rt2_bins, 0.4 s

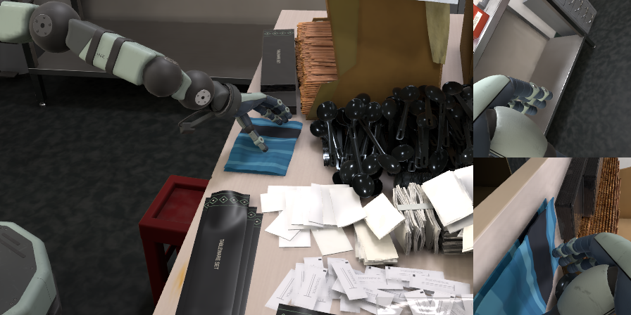R 419 -786 12, 22 -59 -78, 96 27 6, 81, tips 11 -5 104, 18 89 104, 3 89 105, -11 90 102. L 552 -14 172, 0 0 -100, -100 0 0, 81, tips 13 10 103, 18 -89 104, 3 -89 105, -11 -90 102. Camera -459 -1480 725, 61 55 -56, 63 -77 -7

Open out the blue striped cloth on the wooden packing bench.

0 117 136 130 128 137 176 0 128 124 126 128 128 128 128 128 128 128 128 128 128 128 128 128 128 128 0 128 128 128 128 128 128 128 128 128 128 128 128
